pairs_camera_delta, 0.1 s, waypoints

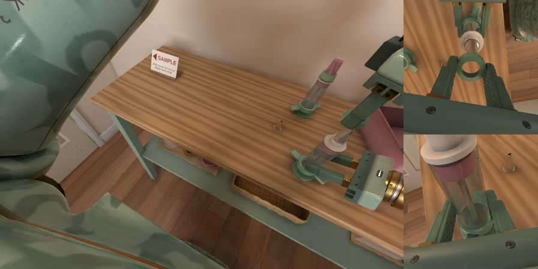R 280 62 413, -67 -30 68, 69 -58 43, 41. L 273 -33 295, -2 57 82, -83 45 -33, 35. Base. Head 29 54. Camera 435, 0 -58 -81

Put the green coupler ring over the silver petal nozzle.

R: position x=+1 y=+0 z=-1 rotation rx=-0.1 ry=+0.2 rz=+0.1 grip=-10 | L: position x=+2 y=+4 z=-1 rotation rx=+0.1 ry=+0.2 rz=-0.3 grip=-10 | base forward=+0 left=+0 turn_left=+0.1 | head pan=-0.1 tilt=+0.0
